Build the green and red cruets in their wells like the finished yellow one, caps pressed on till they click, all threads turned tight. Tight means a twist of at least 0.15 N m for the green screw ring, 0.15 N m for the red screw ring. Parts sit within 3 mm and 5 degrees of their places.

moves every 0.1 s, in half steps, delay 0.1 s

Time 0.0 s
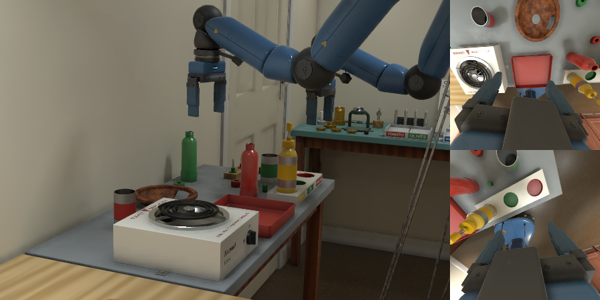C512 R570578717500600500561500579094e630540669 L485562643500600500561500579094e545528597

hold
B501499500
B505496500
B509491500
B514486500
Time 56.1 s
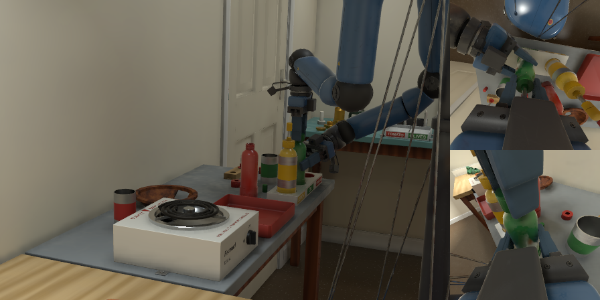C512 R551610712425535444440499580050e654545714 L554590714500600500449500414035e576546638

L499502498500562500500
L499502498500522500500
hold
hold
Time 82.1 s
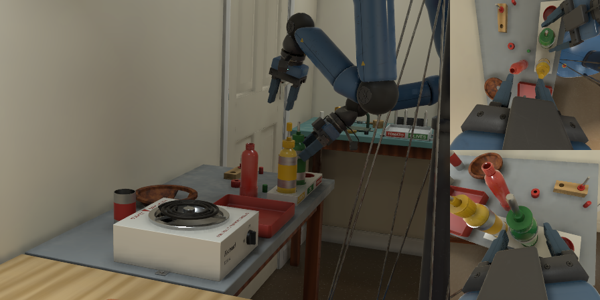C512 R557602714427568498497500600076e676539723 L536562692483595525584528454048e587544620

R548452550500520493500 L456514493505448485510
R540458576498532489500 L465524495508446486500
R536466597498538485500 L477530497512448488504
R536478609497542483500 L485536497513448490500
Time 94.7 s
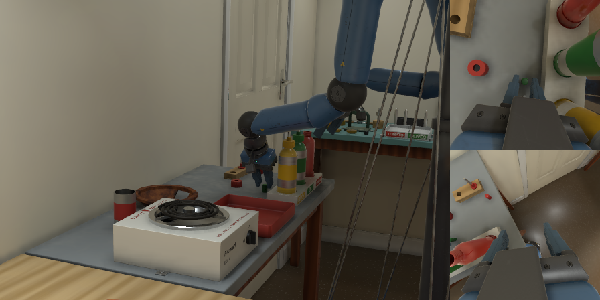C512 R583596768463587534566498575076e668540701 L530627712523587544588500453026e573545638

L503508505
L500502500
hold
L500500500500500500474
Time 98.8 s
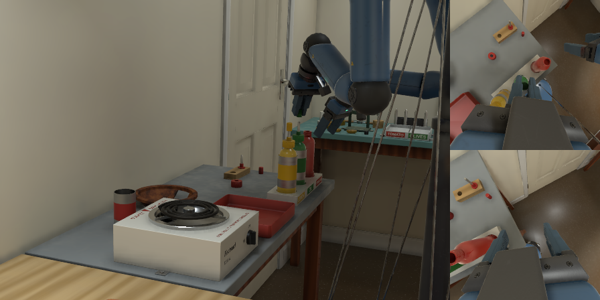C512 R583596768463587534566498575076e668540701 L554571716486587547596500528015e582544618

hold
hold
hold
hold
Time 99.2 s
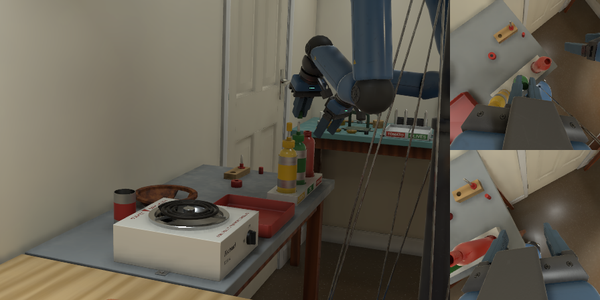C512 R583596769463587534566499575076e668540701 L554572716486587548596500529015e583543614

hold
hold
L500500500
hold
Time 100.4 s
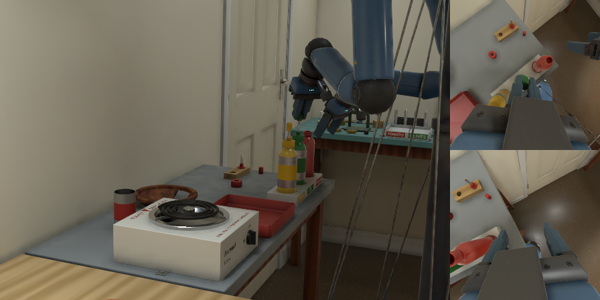C512 R583596768463587534566498575076e668540701 L553573715485587548595500530015e584543613

L500514500
L500510500
L500506500
hold
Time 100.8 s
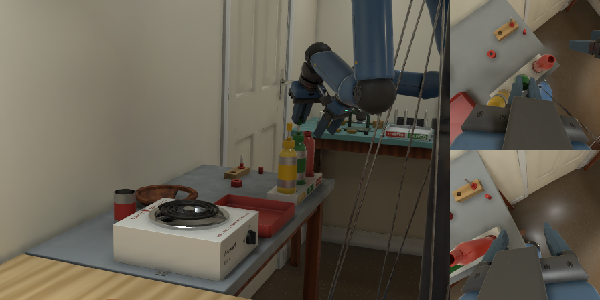C512 R583596768463587534566498575076e668540701 L553577715485587548595500530015e584543612

hold
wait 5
L501504502
L501508502
L502514499
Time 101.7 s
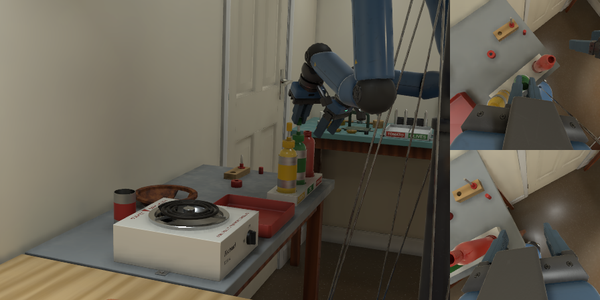C512 R583596768463587534566498575076e668540701 L553577716485586548595500530015e584543612

L501520497
L499524498
L500528500
L502528499
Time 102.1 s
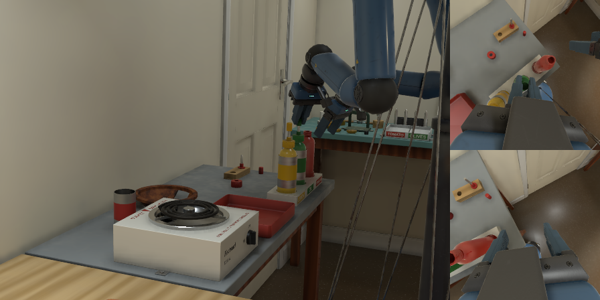C512 R583596768463587534566498575076e668540701 L553577716484586549595500530015e584543612

L501528497
hold
hold
L501518497
L501508497
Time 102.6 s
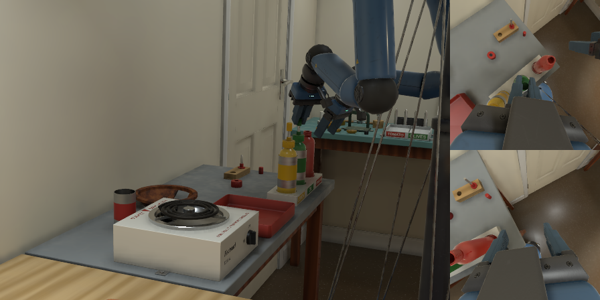C512 R583596768463587534566498575076e668540701 L553577716484585550595500530015e584543611

L500496500
L500488500
L500486500
hold
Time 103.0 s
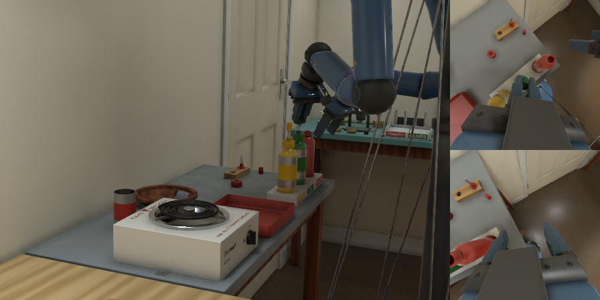C512 R583596769463587534566498575076e668540701 L553576716485587548596500530015e584543612

hold
hold
hold
L500502500
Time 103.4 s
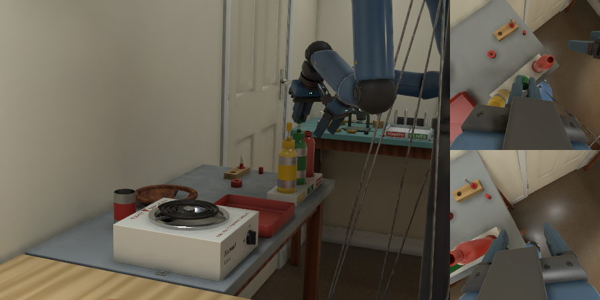C512 R583596768463587534566498575076e668540701 L554576715485587548595500530015e584543613

L500504500
L500506500
L502506499500500500517
hold
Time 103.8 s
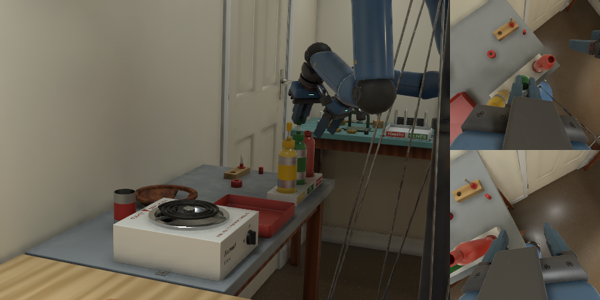C512 R583596768463587534566498575076e668540701 L553577716485587548595500530015e584543612

L500500500
hold
hold
hold
R487502501499498498497 L501490495
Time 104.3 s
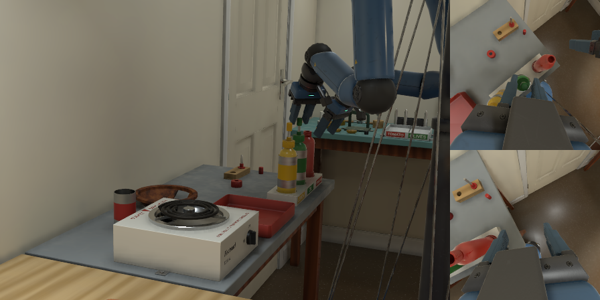C512 R583596768463587534566498575076e668540701 L553577716485587548595500530032e584543612

R469502499498494497500 L504480486
R443506499497490495500 L501466478
R419510497495486491486 L494454471500498500500
R401510498494482490500 L470464469500488500500
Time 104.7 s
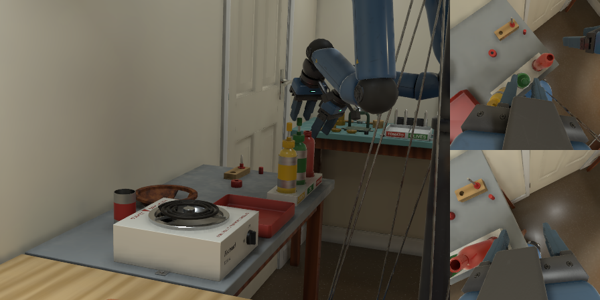C512 R576597768464588531563498578073e664542706 L554573713485587548595500530032e585542611

R394512497492482491493 L450482471500478500500
R391512497492482491500 L453494479500480500500
R391512497492480491492 L470498488500486500500
R394512497492480491500 L485500495
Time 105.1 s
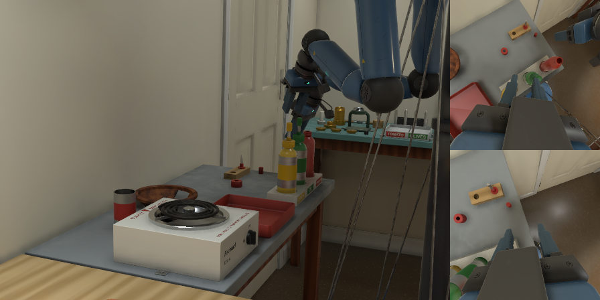C512 R553600768467592522551498586053e644546719 L546568707480587546591500541032e588542610

R394512497493480488489
R397514495492478486500
R403516497491478489500
R419526501494486494500
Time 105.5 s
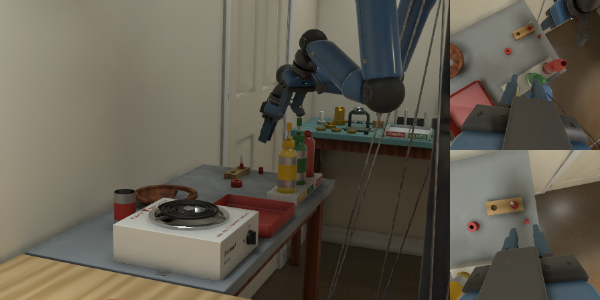C512 R530603767473596512537499593034e619542730 L544568706478587545590500544032e588542611

R438536502
R466536501500498500500
R488530503
R498518501
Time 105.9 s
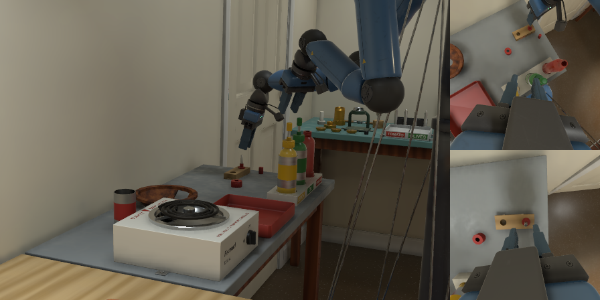C512 R515610767476597508531500595034e603535735 L544568706478587545590500544032e588542611

hold
hold
hold
R499510503
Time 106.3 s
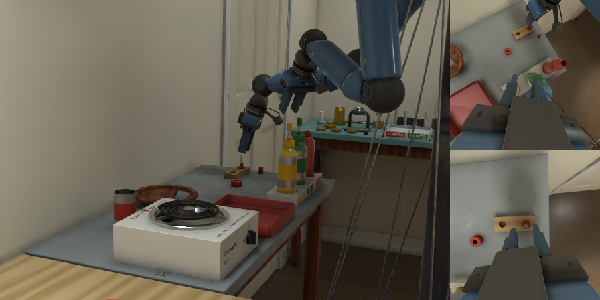C512 R515612768475597508531500595034e602534735 L544568706478587545590500543032e588542611

R498520504
R496528505
R495534503
R495530503500502500500
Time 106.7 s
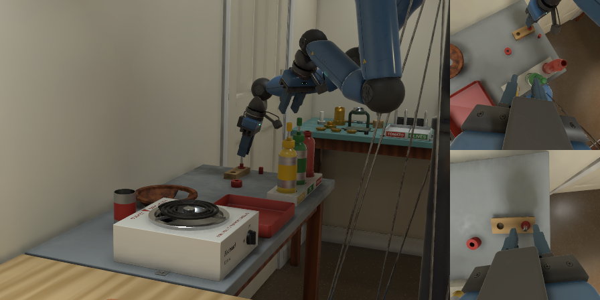C512 R515616768475597508531500595034e599533736 L544568706478587545590500543032e588542611

R497524502
R498512501
hold
hold
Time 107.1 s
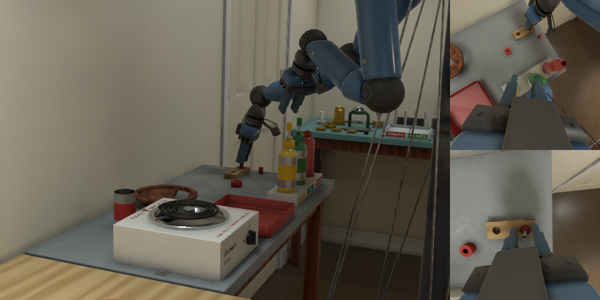C512 R514621769476597508531500595034e595530738 L544568706478587545590500543032e588542611

R500500500500500500466
hold
hold
hold
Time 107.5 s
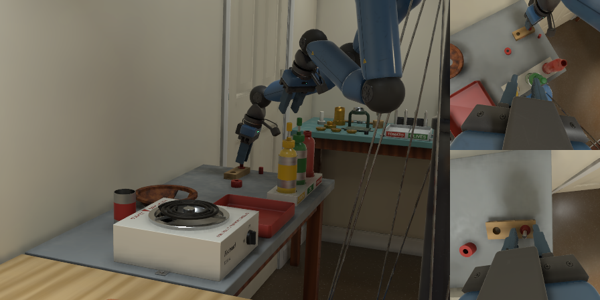C512 R514621769475597508531500595034e595530738 L544568706478587545590500543032e588542611

hold
hold
R502494499
R502488499
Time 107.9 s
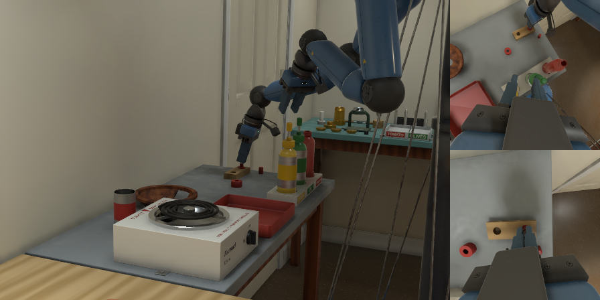C512 R513621769475597508531500595007e595530738 L544568706478587545590500543032e588542611

R500476500
R500464500
R500464500
R500474500
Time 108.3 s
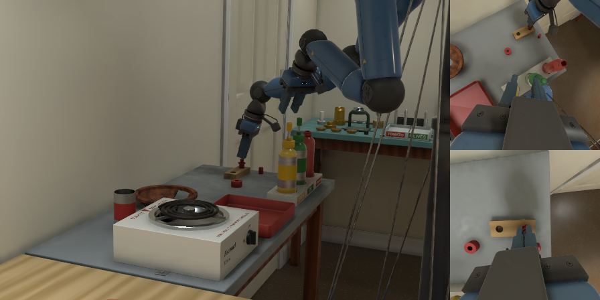C512 R514616769475597508531500595006e598532737 L544568706478587545590500543032e588542611

R500484500
hold
hold
hold
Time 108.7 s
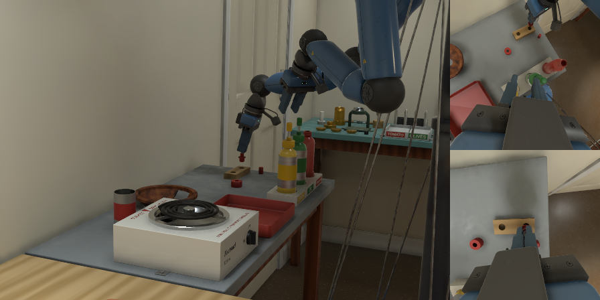C512 R514612769475597508531500595006e600533736 L544568706478587545590500543032e588542611

hold
R505488497
R512472493
R521450488500498500500
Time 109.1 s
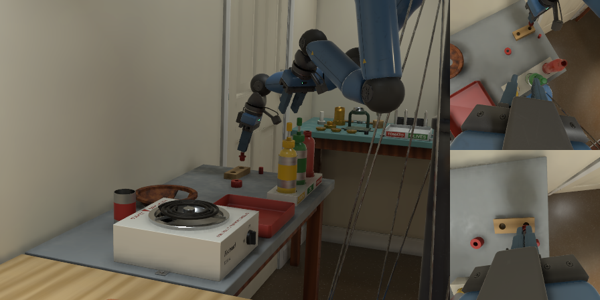C512 R514612769475597508531500595006e600533736 L544568706478587545590500543032e588542611

R528428484500496500500
R532414479
R537406476500498500500
R540404474502496499500
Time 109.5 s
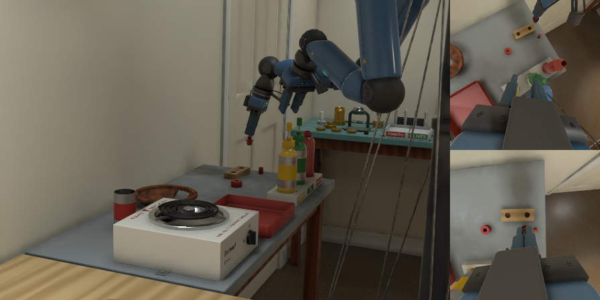C512 R519597765475596508530500596006e609538732 L544568706478587545590500543032e588542611

R542406473501496497500
R549412469499496498500
R559422463
R572450453499496498500
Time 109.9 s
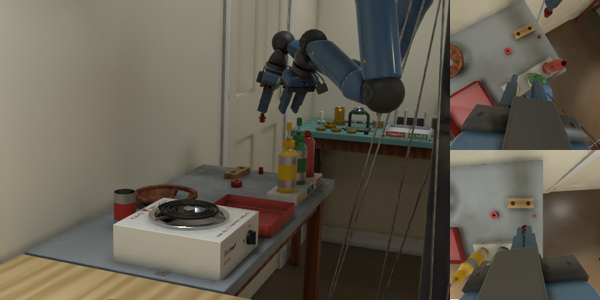C512 R529576759475596508527499596006e617541729 L544568706478587545590500543032e588542611

R584478446
R590502444500496500500
R588518444
R581528448499498498500
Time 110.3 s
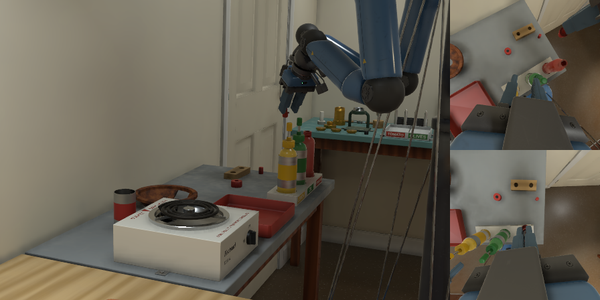C512 R549571746474596507524499597006e632545723 L544568706478587545590500543032e588542611

R570530457499496498500
R549522469
R531514482
R514508492
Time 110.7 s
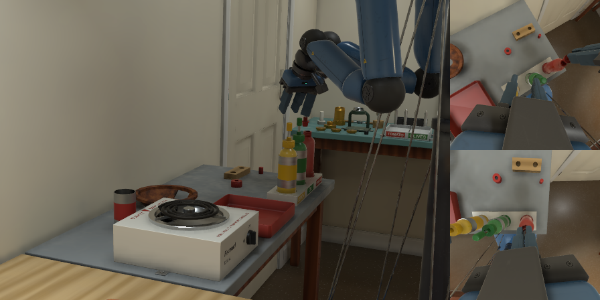C512 R562576738475597506522499597006e650545718 L544568706478587545590500543032e588542611

hold
hold
hold
R499500503
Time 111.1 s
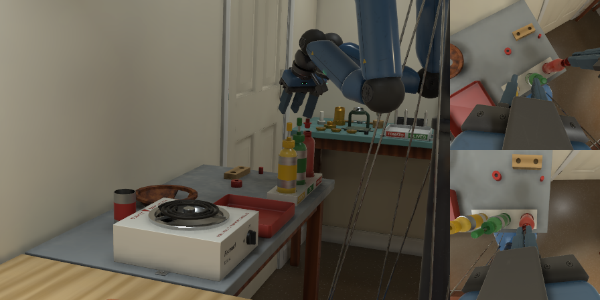C512 R563577737475597506522500597006e652545718 L544568706478587545590500543032e588542611

R500502504
R499508503
R500514500
R500518500
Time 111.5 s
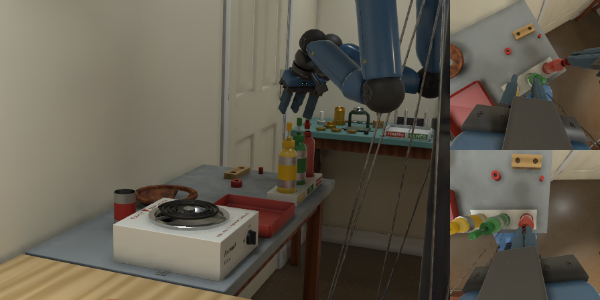C512 R563578738475597506522500597006e652545718 L544568706478587545590500543032e588542611

R500518500
R500518500
R500516500
hold
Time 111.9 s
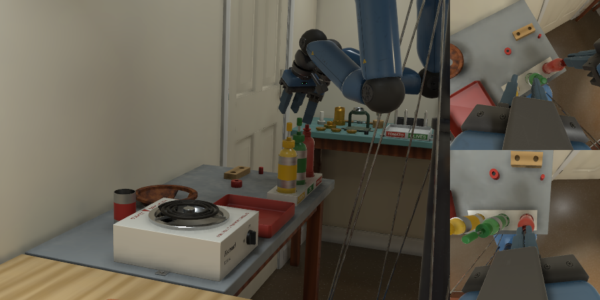C512 R563582738475597506522500597006e653545717 L544568706478587545590500543032e588542611

R500502500
hold
hold
R500500500498500501517
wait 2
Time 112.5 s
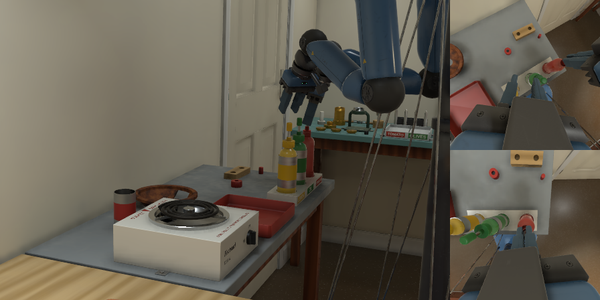C512 R563583738475597506522500597006e654545717 L544568706478587545590500543032e588542611

hold
hold
hold
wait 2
R504486500 L493508504498504501500
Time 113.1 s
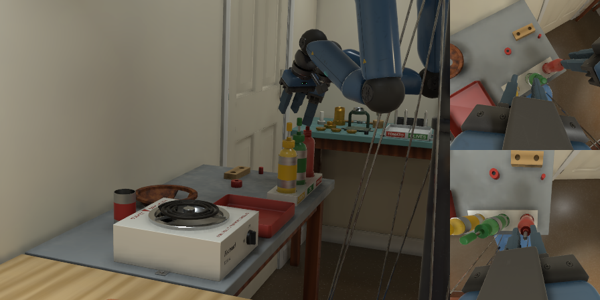C512 R563583738475597505522500597023e654545717 L544568706478587545590500543032e588542611

R509472499 L483522507496510500506
R516454500 L468542517493520500500
R527444507500504500500 L455558522490528499511
R548456530500518500500 L444570526488532500500
